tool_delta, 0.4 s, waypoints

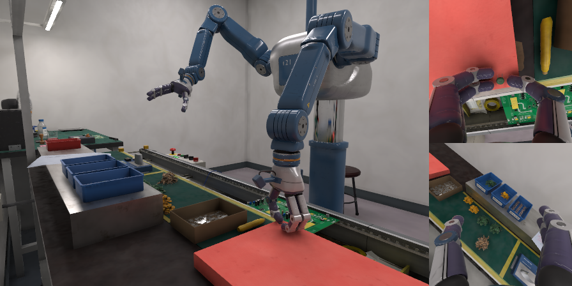R -182 -2 1045, -41 53 -74, -90 -35 25, 126, tips 0 -75 146, 12 74 147, -12 74 147. L 159 286 588, 0 100 0, -35 0 94, 19, tips 0 19 129, 12 -18 130, -12 -18 130. Camera 394, 0 15 99, 100 1 0

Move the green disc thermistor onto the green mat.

R500500500 L500500502500500500501t500500500i500500500m500500500
